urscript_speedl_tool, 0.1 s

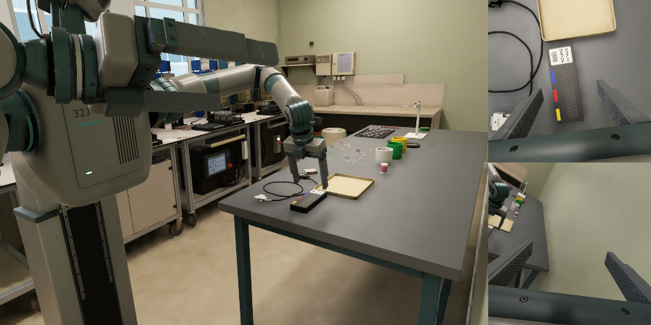R -12 13 420, 84 13 53, 53 -42 -73, 128. L 209 378 1030, 19 95 25, 79 0 -61, 95. Camera 465, -1 28 96, 100 5 0

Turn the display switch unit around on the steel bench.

speedl(in_tool([0.000, 0.000, 0.000, 0.00, 0.00, 0.00]), a=5) # right
rq_move(0) # right
speedl(in_tool([-0.015, -0.025, 0.118, 0.00, 0.00, 0.00]), a=5) # left
rq_move(66) # left
